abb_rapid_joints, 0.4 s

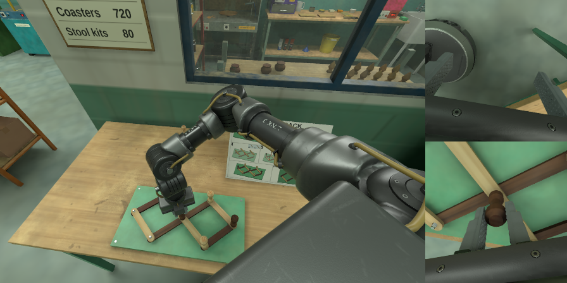R joints 78 11 -112 103 -69 -16 13, 417 -87 96, 0 0 -100, -20 -98 0, 25. L joints 93 74 -121 125 -66 -15 -125, 331 450 163, 0 0 -100, 99 13 0, 110. Torso joints 889. Base. Camera 118 -41 766, 59 -36 -72, -52 -85 0
T_ROB_R: MoveAbsJ [78.3,10.8,-111.7,102.6,-69.1,-16.1,12.8], vmax, fine, tool0;
T_ROB_R: g_MoveTo 25.4;
T_ROB_L: MoveAbsJ [92.6,74.1,-120.5,125.5,-66.4,-15.3,-124.8], vmax, fine, tool0;
T_ROB_L: g_MoveTo 110.0;
Set_torso [889.4];
Set_base [0.0,0.0,0.0];

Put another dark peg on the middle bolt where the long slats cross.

T_ROB_R: MoveAbsJ [77.2,11.5,-110.3,102.4,-70.1,-17.1,65.6], vmax, fine, tool0;
T_ROB_R: g_MoveTo 0.3;
T_ROB_L: MoveAbsJ [92.7,74.0,-120.5,125.5,-66.5,-15.2,-124.6], vmax, fine, tool0;
Set_base [0.1,0.0,0.0];
